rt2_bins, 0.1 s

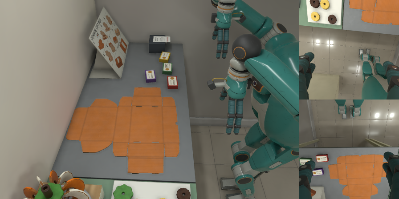R 372 -23 390, 0 0 -100, 0 100 0, 126, tips 0 -75 146, 12 74 147, -12 74 147. L 402 325 348, 0 0 -100, 0 -100 0, 126, tips 0 75 145, 12 -74 147, -12 -74 147. Base. Camera 649 893 920, 0 -74 -67, -100 0 0

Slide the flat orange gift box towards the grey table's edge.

0 128 128 128 128 128 128 0 128 128 128 128 128 128 128 128 128 128 128 128 128 128 128 0 128 128 128 128 128 128 128 128 128 130 139 127
